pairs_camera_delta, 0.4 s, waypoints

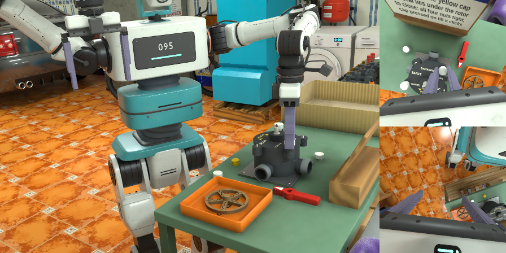R -230 -122 1041, 7 94 34, 91 -20 35, 128. L 264 41 1053, 7 94 34, -27 35 -90, 25. Camera 528, -7 -94 -34

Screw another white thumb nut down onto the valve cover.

R: position x=+0 y=+0 z=+0 rotation rx=+0.0 ry=+0.1 rz=+0.0 | L: position x=-1 y=-4 z=-2 rotation rx=+3.7 ry=+48.0 rz=+17.2 grip=-25
